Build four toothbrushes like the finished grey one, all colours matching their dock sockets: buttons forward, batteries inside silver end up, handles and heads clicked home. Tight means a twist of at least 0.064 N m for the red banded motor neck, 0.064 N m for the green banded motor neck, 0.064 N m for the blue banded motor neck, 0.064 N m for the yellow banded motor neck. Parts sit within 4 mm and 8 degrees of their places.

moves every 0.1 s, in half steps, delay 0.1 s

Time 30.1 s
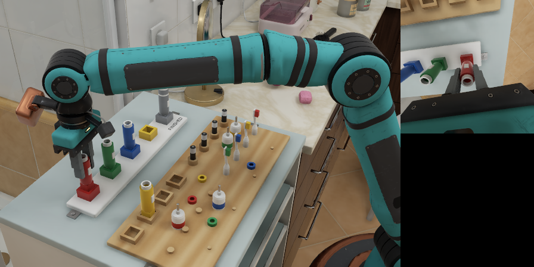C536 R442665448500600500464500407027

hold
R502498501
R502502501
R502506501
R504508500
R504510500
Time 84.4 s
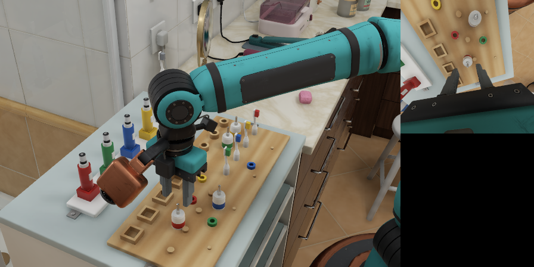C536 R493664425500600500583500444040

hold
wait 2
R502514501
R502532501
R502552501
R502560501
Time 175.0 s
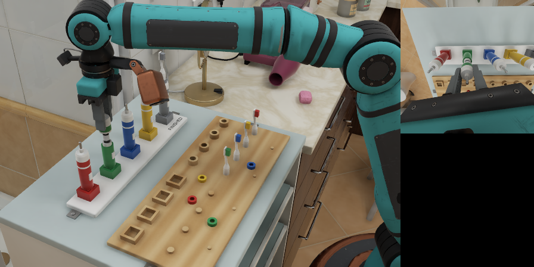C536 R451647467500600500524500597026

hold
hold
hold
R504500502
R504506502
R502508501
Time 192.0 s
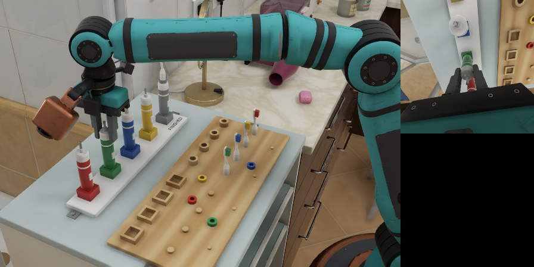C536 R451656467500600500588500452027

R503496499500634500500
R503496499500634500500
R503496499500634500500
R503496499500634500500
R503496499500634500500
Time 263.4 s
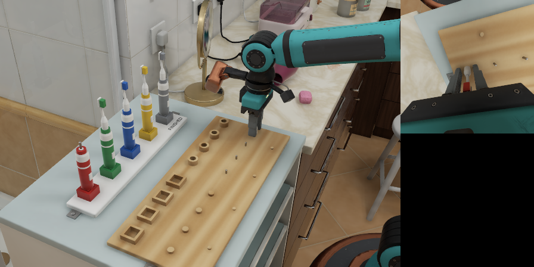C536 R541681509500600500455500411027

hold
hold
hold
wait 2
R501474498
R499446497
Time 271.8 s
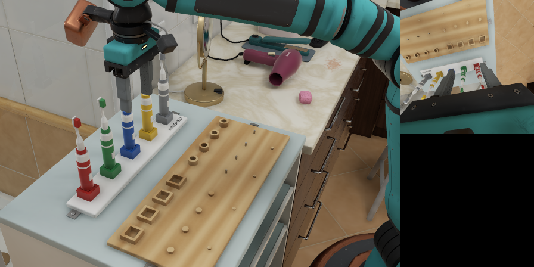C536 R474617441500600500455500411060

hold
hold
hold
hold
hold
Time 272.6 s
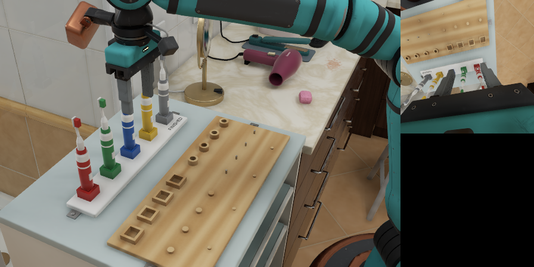C536 R474617441500600500455500411060

done
